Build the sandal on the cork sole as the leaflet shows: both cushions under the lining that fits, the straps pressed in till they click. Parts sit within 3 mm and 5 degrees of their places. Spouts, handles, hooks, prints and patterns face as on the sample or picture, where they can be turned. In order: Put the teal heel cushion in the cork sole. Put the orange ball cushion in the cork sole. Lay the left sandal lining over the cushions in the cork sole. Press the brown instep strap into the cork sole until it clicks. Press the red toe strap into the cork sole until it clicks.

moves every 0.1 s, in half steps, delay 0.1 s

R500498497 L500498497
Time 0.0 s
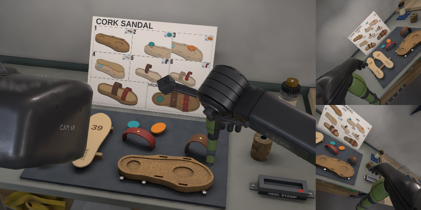C536 R529630398500600500538500592096t515488623i521606624m504606625r487607622l472604602e578593324 L417629425501600500462501408096t515512623i521394624m504394625r487393622l472396602e342586362

hold
R498500497501502504500
R489502495500502510500
R482506495500504517500e500498497
R475508496500506524500e500500497
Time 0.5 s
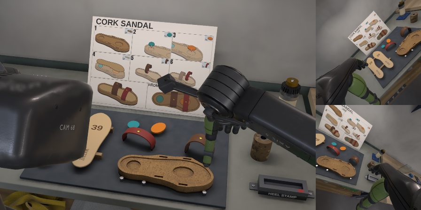C536 R526632397490600499540504591096t515488623i521606624m504606625r487607622l472604602e578593323 L417629425501600500462501408096t515512623i521394624m504394625r487393622l472396602e342586362

R468508493499510530500e504504495
R460508492497512537500e504504495
R453508489496516542500e504504495
R448504488494520551500e504508495
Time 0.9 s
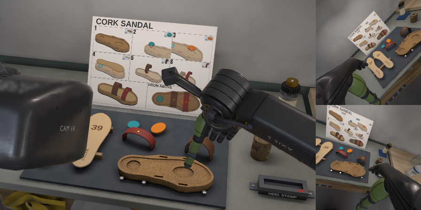C536 R517633396466594499546517587096t515488623i521606624m504606625r487607622l472604602e579594322 L417629425501600500462501408096t515512623i521394624m504394625r487393622l472396602e342586362

R442500487490524559500e506506491
R440494488485528562500e507506490
R440488488481532567500e506506491
R440480488478536572500e508506487
